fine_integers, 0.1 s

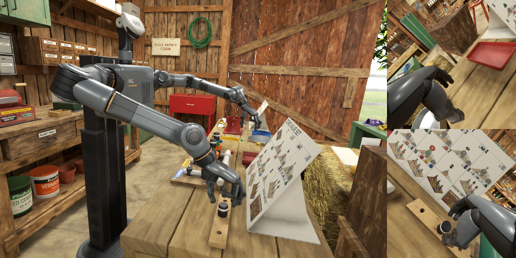R 656 -327 68, 1 0 -100, 95 31 0, 44, tips 17 16 123, 26 77 125, 6 77 124, -13 40 66. L 610 414 129, 0 1 -100, -99 17 1, 70, tips 17 -3 124, 27 -90 125, 6 -90 125, -13 -40 67. Base. Camera 784 -913 431, -36 90 -25, 92 38 4
65550,-32663,6770,18357,25408,-15,4403,1658,1621,12304,2626,7683,12480,560,7664,12436,-1310,4011,6631,60971,41410,12918,-20248,23984,172,6999,1721,-349,12382,2750,-8991,12488,560,-9005,12471,-1311,-4024,6653,0,0,0

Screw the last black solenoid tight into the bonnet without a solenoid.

65678,-32559,5851,18245,25491,-14,3513,1658,2121,12404,2626,7183,12480,560,7164,12436,-1323,4040,6604,60991,41413,12902,-20248,23986,173,7009,1742,-362,12381,2755,-9032,12473,560,-9073,12478,-1317,-4023,6664,4,0,-1
